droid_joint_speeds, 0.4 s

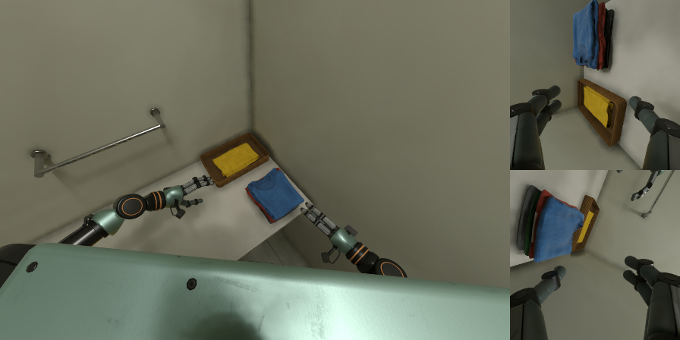R joints -53 33 131 115 -18 -125, 326 -164 236, 73 64 -24, -13 47 87, 84, tips 0 -51 146, 12 51 147, -12 50 147. L joints -35 53 123 83 -31 -51, 389 228 196, 53 -64 -56, -35 44 -83, 100, tips 0 59 146, 12 -57 147, -12 -58 147. Torso joints 842. Base. Head 5 57. Camera 120 7 790, 54 5 -84, 9 -100 0

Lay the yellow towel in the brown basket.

done
